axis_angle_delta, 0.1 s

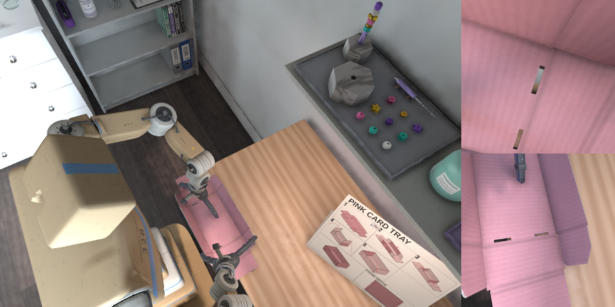R 334 -132 860, 38 56 -73, 92 -22 31, 126, tips 0 -99 130, 0 103 128. L 321 103 756, -9 -4 -100, -36 93 -1, 126, tips 0 102 126, 0 -102 128. Base. Camera 191 -345 2058, 25 40 -88, 88 -48 3

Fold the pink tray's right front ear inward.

right position: -1.2 -3.4 0.3; rotation: 0.13 -0.79 -0.60 8.4; thumb: 0.0 -0.2 -0.3; index: 0.0 0.0 0.0
left position: -0.4 0.2 -0.9; rotation: 0.88 0.45 0.17 2.3; thumb: 0.0 -0.4 0.3; index: 0.0 0.9 0.6
base: 0.0 0.0 0.0
